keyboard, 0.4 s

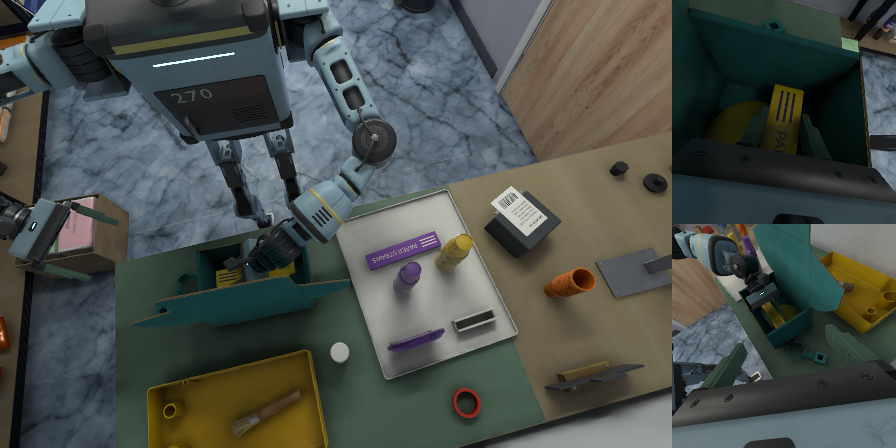R -505 656 215, 79 58 -18, -23 0 -97, 110. L -291 879 210, -69 71 -12, -18 0 98, 42. Base. Camera 940, -3 93 37, 100 3 0

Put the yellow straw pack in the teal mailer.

L> f20 z14
